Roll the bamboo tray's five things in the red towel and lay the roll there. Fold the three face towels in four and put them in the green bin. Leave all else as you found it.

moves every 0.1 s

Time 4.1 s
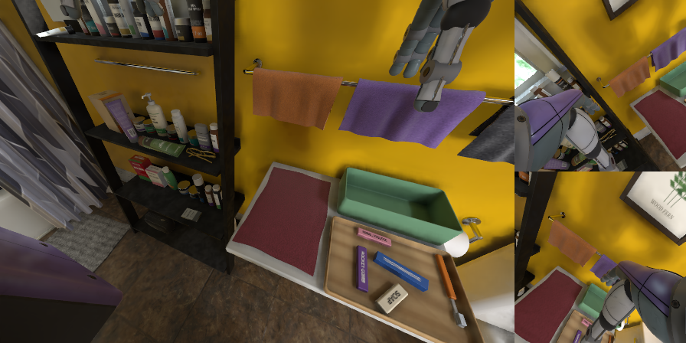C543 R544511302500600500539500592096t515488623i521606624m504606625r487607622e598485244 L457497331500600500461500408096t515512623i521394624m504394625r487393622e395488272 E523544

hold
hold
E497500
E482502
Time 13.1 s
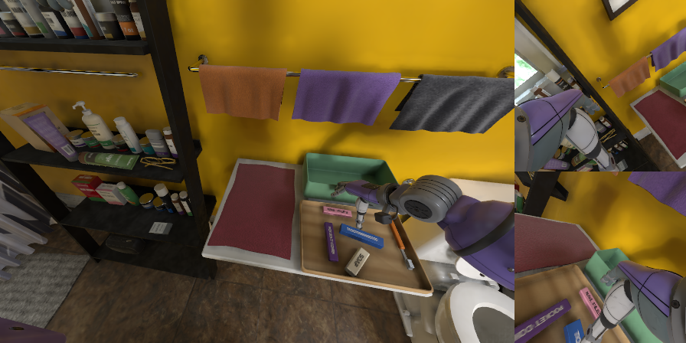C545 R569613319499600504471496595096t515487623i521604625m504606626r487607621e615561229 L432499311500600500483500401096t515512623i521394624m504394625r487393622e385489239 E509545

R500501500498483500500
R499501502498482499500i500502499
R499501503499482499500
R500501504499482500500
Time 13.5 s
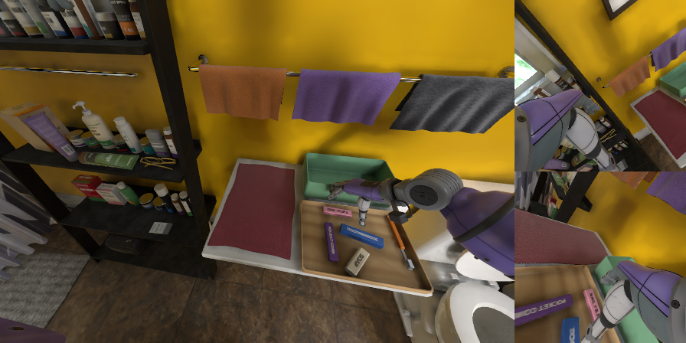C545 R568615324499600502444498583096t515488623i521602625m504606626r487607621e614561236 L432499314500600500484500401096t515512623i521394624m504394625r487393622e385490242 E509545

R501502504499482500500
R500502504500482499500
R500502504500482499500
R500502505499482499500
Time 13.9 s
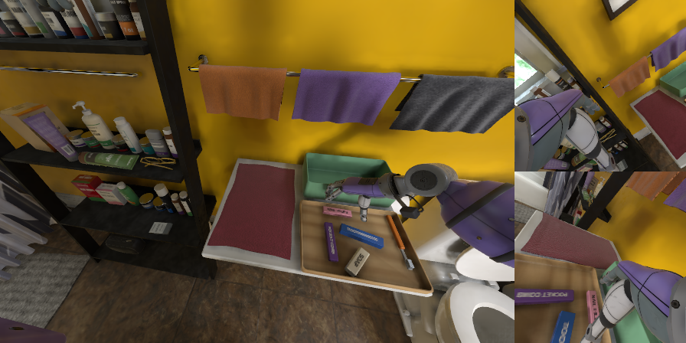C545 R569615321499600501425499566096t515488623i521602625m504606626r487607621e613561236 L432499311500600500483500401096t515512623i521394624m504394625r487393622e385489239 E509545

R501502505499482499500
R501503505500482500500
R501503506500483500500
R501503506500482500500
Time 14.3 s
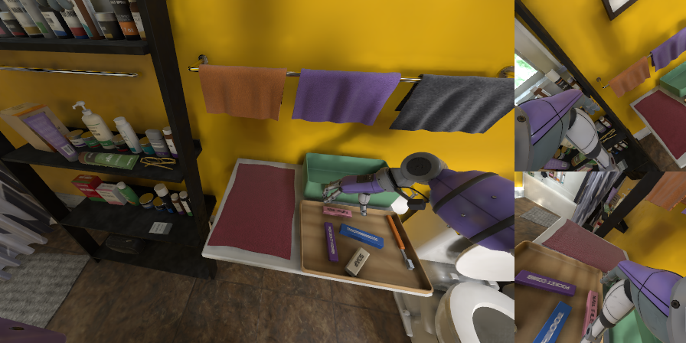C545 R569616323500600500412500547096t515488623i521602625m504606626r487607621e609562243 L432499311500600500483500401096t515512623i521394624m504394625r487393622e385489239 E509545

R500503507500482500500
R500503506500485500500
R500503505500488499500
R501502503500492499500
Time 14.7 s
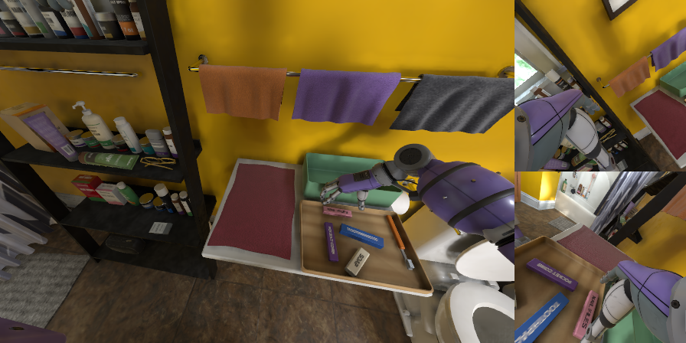C545 R568618330500600500403500525096t515488623i521602625m504606626r487607621e604564255 L432499314500600500484500401096t515512623i521394624m504394625r487393622e385490242 E509545

R501501502500495500500
hold
R500500500500499500500
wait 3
Rr500498501
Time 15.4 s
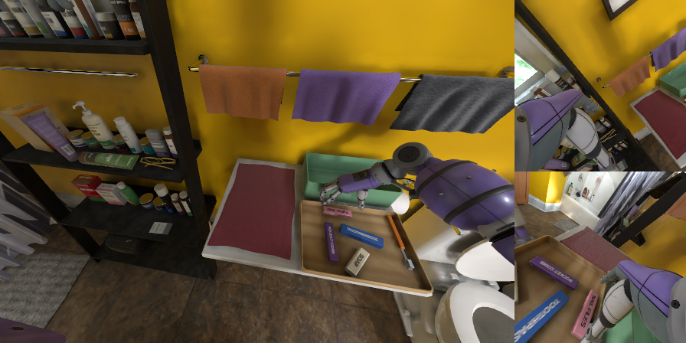C545 R569617326500600500402500521096t515488623i521602625m504606626r487607621e603563252 L432499311500600500483500401096t515512623i521394624m504394625r487393622e385489239 E509545

Ri501504499m501500500r500478501
Ri502504499r501446486
Ri503503499m502500500r502441460
Rr502461447
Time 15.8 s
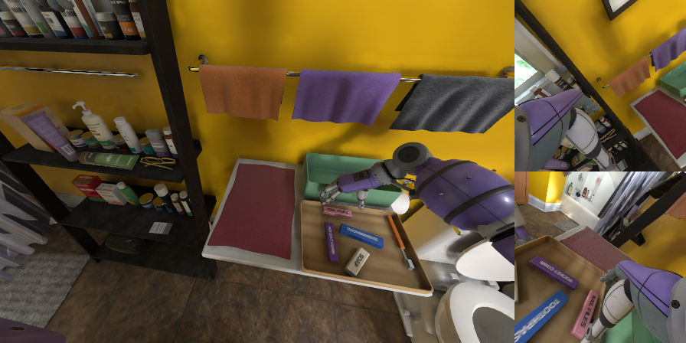C545 R569617326500600500402500521096t515488623i523605624m505606626r488553606e603563252 L432499311500600500483500401096t515512623i521394624m504394625r487393622e385489239 E509545

Ri501501500r502487461
hold
Rr500500495
hold
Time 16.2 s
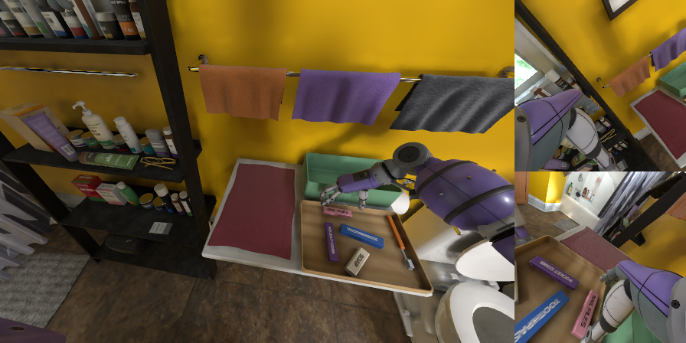C545 R569617326500600500402500521096t515488623i524605625m506606626r490540567e603563252 L432499311500600500483500401096t515512623i521394624m504394625r487393622e385489239 E509545

R500502500r500500499
R500503501
R500506501
R500508501
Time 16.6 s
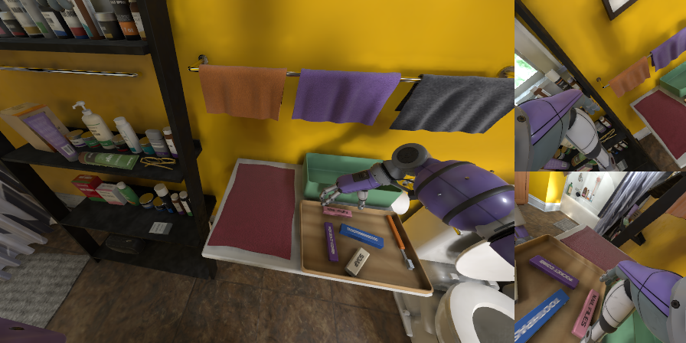C545 R569618326500600500402500521096t515488623i524605625m506606626r490540566e603564252 L432499311500600500483500401096t515512623i521394624m504394625r487393622e385489239 E509545

R500512501
R500513502
R500514501
R500514500
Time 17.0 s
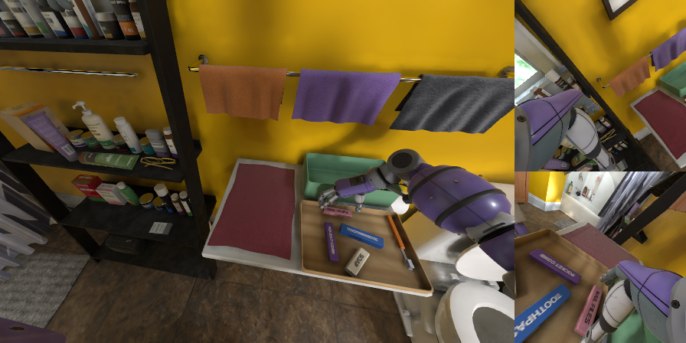C545 R569624326500600500402499521096t515488623i524605625m506606626r490540566e601566253 L432499311500600500483500401096t515512623i521394624m504394625r487393622e385489239 E509545

R500513500
R500510500e499500502
R500507501
R501504501
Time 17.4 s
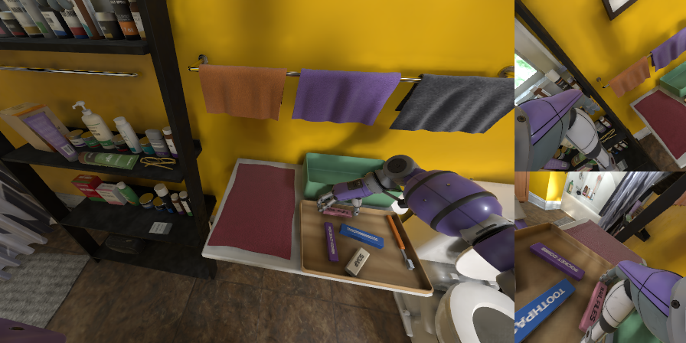C545 R569629331500600500402500520096t515488623i524605625m506606626r490540566e599567258 L432499314500600500484500401096t515512623i521394624m504394625r487393622e385490242 E509545

hold
hold
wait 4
Rt500510502i500495501m500496500
Rm500495500
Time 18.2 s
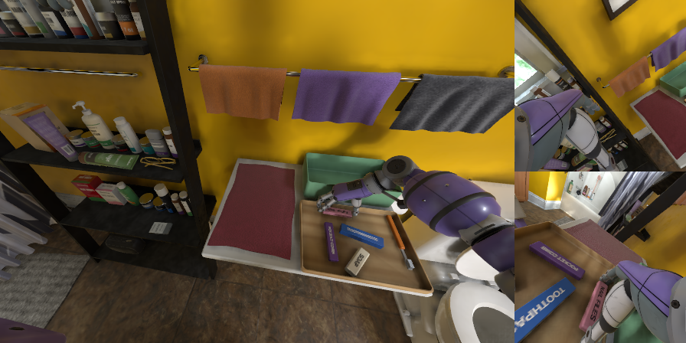C545 R568629331500600500402500520096t515490623i524603625m506605625r490540566e599567258 L432499314500600500484500401096t515512623i521394624m504394625r487393622e385490242 E509545

Ri500501500
Rt500502501m500495500
Rm500495500
hold
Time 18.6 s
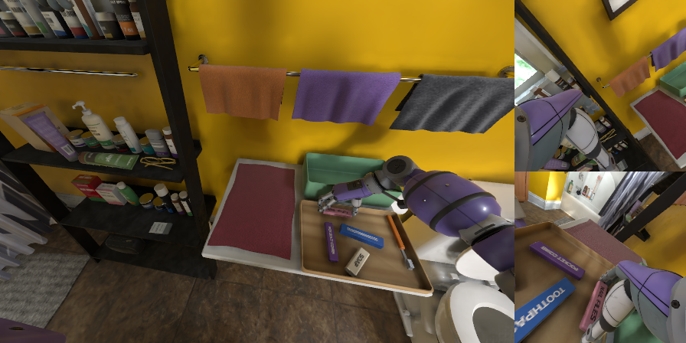C545 R569629331500600500402499520096t515491624i524604625m506600625r490540566e599567258 L432499314500600500484500401096t515512623i521394624m504394625r487393622e385490242 E509545

Rt500508501i500498500m500499500
Rt500514502i500496501m500497500r500500497
Rt500519503i500494502m500494501
Rt501517503m500493501r500500497
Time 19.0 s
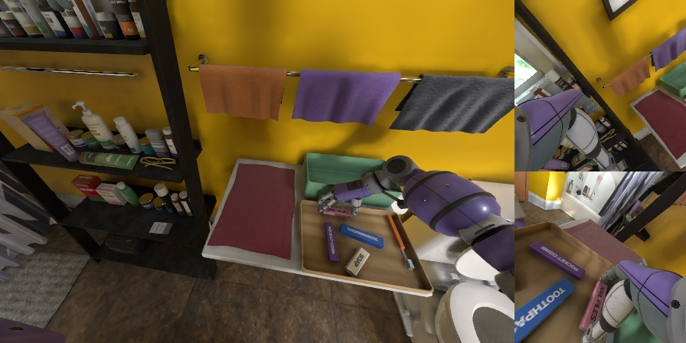C545 R570628327500600500402500521093t515494624i524602625m506600625r490540564e600567254 L432499311500600500483500401096t515512623i521394624m504394625r487393622e385489239 E509545

Rr500500497
Ri499493502
Rr500500497
hold
Rr500501497
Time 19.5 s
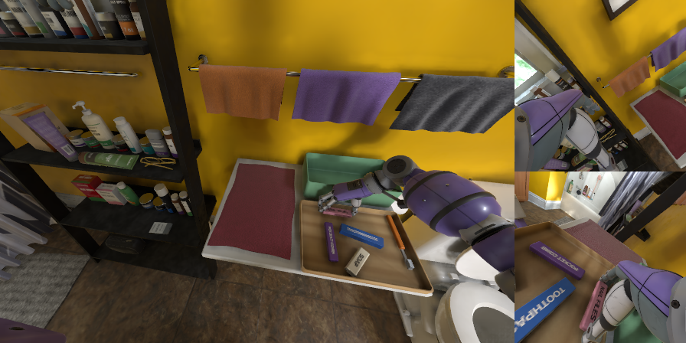C545 R570628327500600500402500521093t515494625i523603625m506600626r490540560e600567254 L432499311500600500483500401096t515512623i521394624m504394625r487393622e385489239 E509545

R499500500
R499498500
R500495499r500501498
R500490499
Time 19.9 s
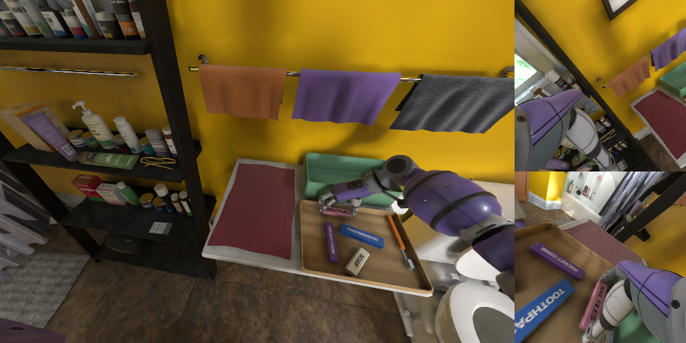C545 R568628331500600500402500520093t515494625i523603625m506600626r490541557e600567258 L432499314500600500484500401096t515512623i521394624m504394625r487393622e385490242 E509545

R499486499
R495483499
R489482498
R482483497
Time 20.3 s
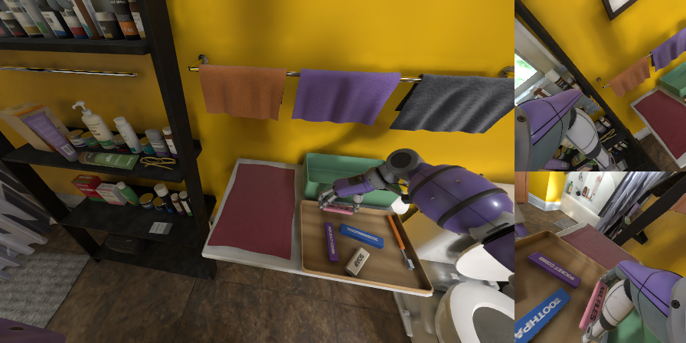C545 R566622330500600500402500520093t515494625i523603625m506600626r490542556e602565257 L432499314500600500484500401096t515512623i521394624m504394625r487393622e385490242 E509545

R475486497t500515502i500493502r500501500
R467489497
R461492497500499500500
R457495498
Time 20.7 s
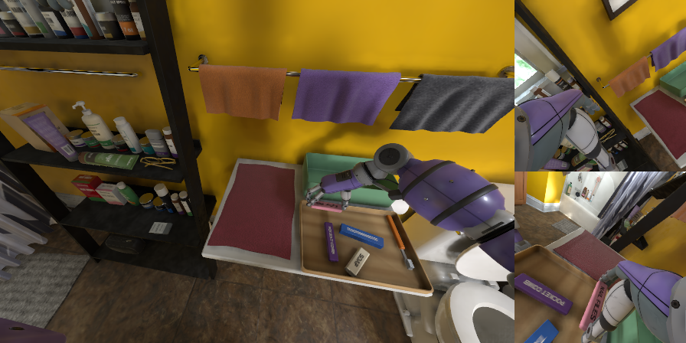C545 R553617329500600500402500520092t515494625i524603625m506600626r490543556e601565258 L432499314500600500484500401096t515512623i521394624m504394625r487393622e385490242 E509545

R455497499500499500500
R454499501e485503515
R453500501500499501500
R454501501
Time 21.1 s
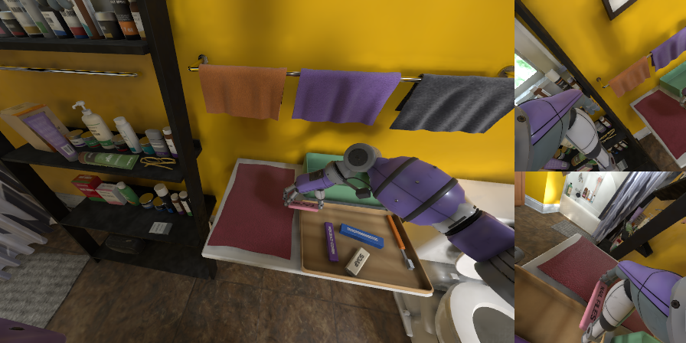C545 R534616329500600500402500518092t515494625i524603625m506600626r490543556e594567264 L432499314500600500484500401096t515512623i521394624m504394625r487393622e385490242 E509545

R454501501500499500500
R452500502500499500500
R453500502
R452501501
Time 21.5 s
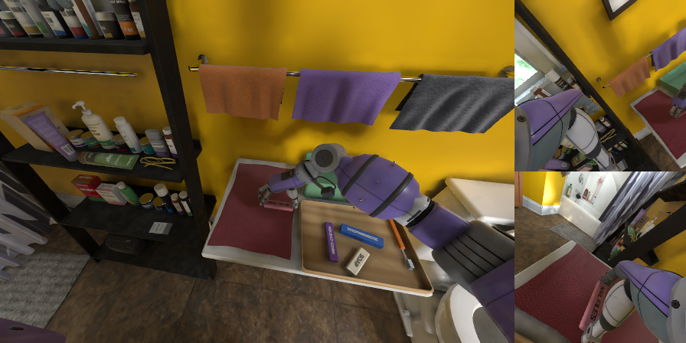C545 R516616330500600500402500517092t515494625i524603625m506600626r490543556e584570271 L432499314500600500484500401096t515512623i521394624m504394625r487393622e385490242 E509545

R454502501500499500500e472501516
R456503502
R461505503
R465509502
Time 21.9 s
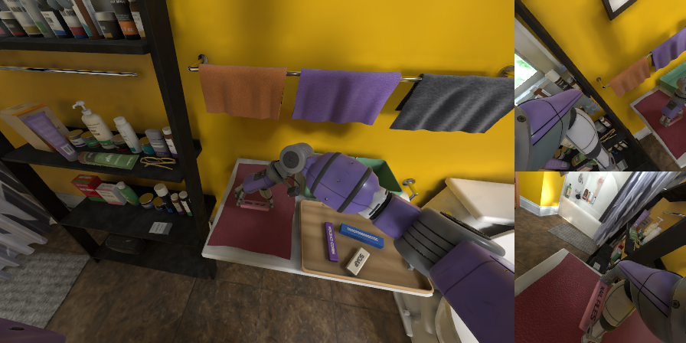C545 R495618330500600499401500516092t515494625i524603625m506600626r490543556e571570277 L432499314500600500484500401096t515512623i521394624m504394625r487393622e385490242 E509545

R473511502
R479514502
R485515502
R491515501
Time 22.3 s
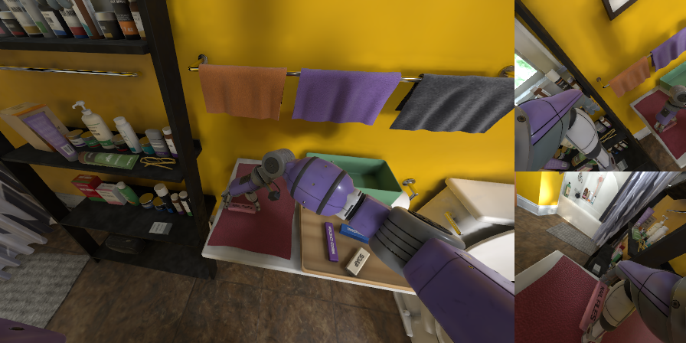C545 R486624331500600499401500517092t515494625i524603625m506600626r490543556e562573279 L432499314500600500484500401096t515512623i521394624m504394625r487393622e385490242 E509545

R495513501
R498511500
R499509500
R500506500
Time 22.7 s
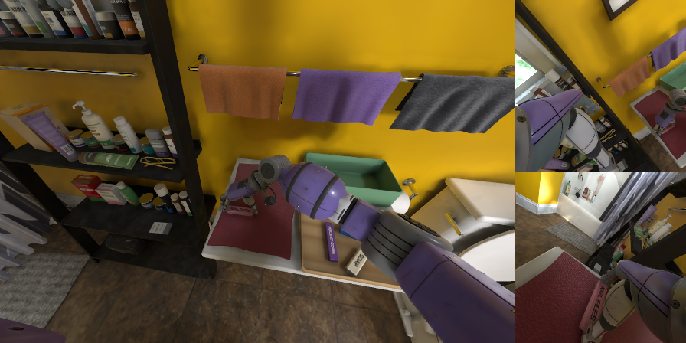C545 R485628331500600500401500517092t515494625i524603625m506600626r490543556e560574278 L432499314500600500484500401096t515512623i521394624m504394625r487393622e385490242 E509545

R500503500
hold
hold
Rt500516502i500494502m500493500
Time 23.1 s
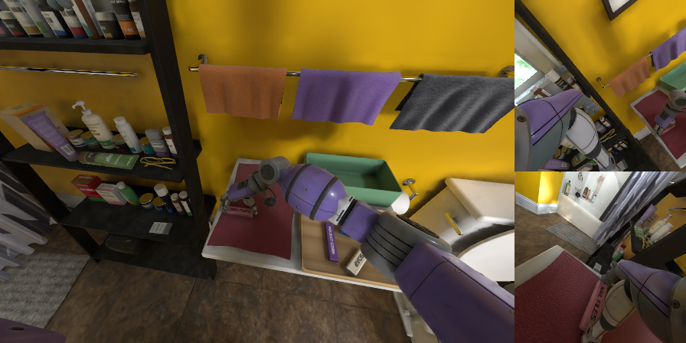C545 R484629332500600500401500517093t515494625i524603625m506600626r490543556e560575278 L432499314500600500484500401096t515512623i521394624m504394625r487393622e385490242 E509545

Rt500512502i500495501m500495500r500500501
Rt500503501i500499500m500501500r500499505
Rt500495499i500502499m500505500r500498508
Rt500495499i500504499m500506500r500499506
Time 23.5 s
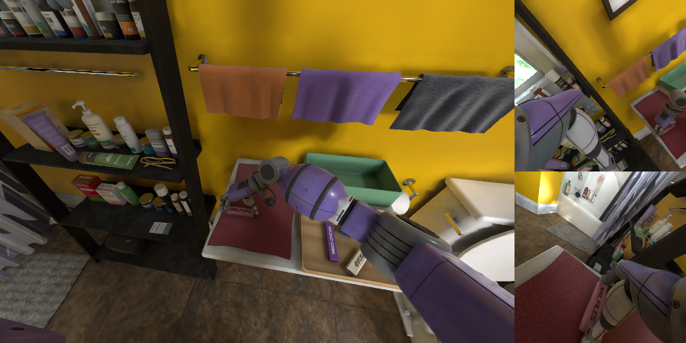C545 R484629332500600500401500517096t515490624i524602625m506603626r490541562e560575278 L432499314500600500484500401096t515512623i521394624m504394625r487393622e385490242 E509545

Rt501496499r500499505
Ri500505498r500499503
Rt500499500i500502499
hold
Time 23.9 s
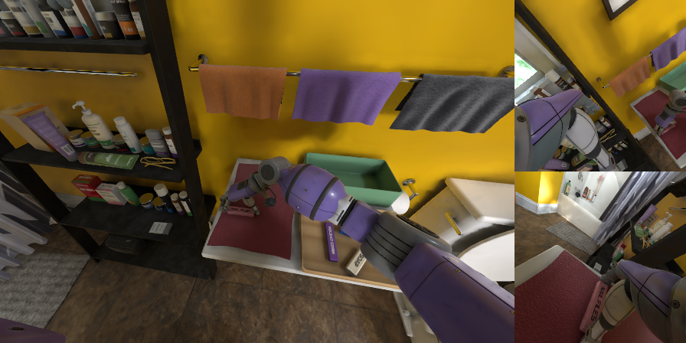C545 R485629331500600500401500517096t515487623i524603625m506606626r490540566e560575278 L432499314500600500484500401096t515512623i521394624m504394625r487393622e385490242 E509545

hold
Ri500503499
R500499500i500504499
R500496500
R501491500
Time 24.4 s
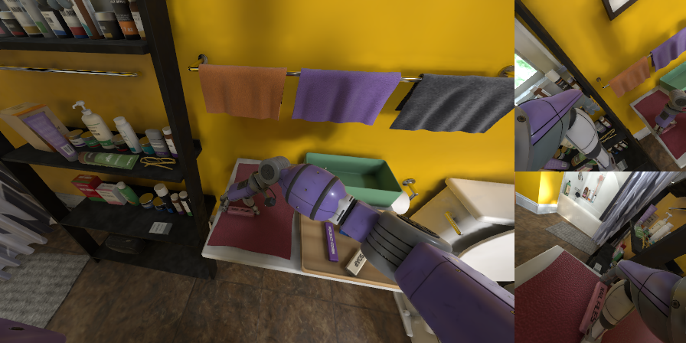C545 R485629331500600500401500517096t515487623i524605624m506606626r490540566e560575278 L432499314500600500484500401096t515512623i521394624m504394625r487393622e385490242 E509545

R503485499
R508481497
R515479493500499500500i500499500
R518480492e523492497
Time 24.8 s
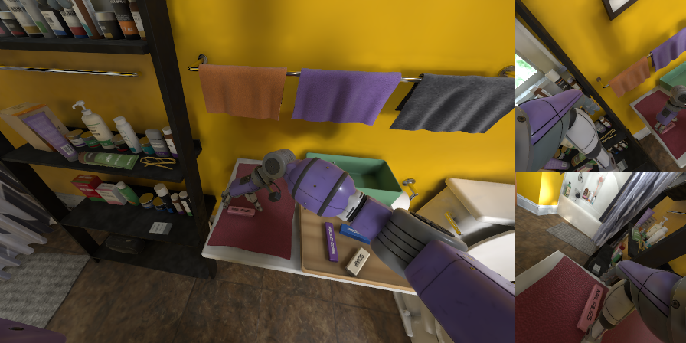C545 R488621330500600500401500516096t515487623i524606624m506606626r490540566e565573278 L432499314500600500484500401096t515512623i521394624m504394625r487393622e385490242 E509545

R515485493e519493498
R510492495
hold
R501499500
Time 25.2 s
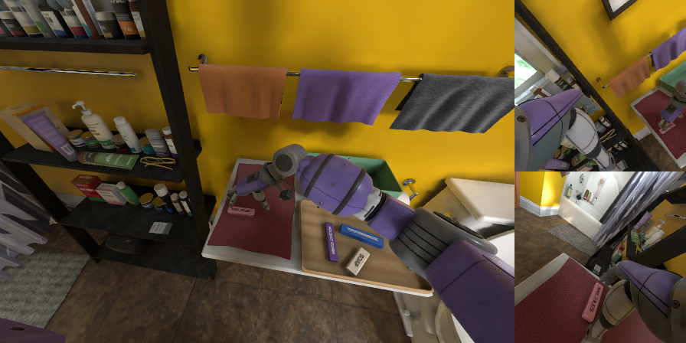C545 R493617328500600500401500516096t515487623i524605624m506606626r490540566e571571277 L432499314500600500484500401096t515512623i521394624m504394625r487393622e385490242 E509545

hold
hold
R503500499t500507502i500491502m500496500
R507500498t500512502i500486502m500490500
R513499495t500514501i500485501m500489500
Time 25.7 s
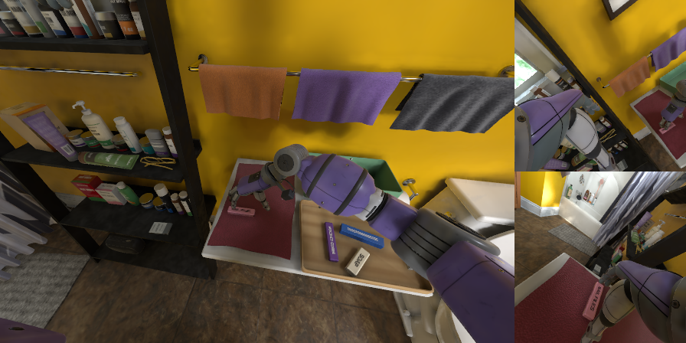C545 R494617327500600500401500516092t515493624i523597626m506601626r490540566e572571276 L432499314500600500484500401096t515512623i521394624m504394625r487393622e385490242 E509545

R519499493t500510500i500490500m500489500
R525499491t500506500i500491500m500489500
R530499490i500490500m500488500
R533499489t500502498i500490500m500488500
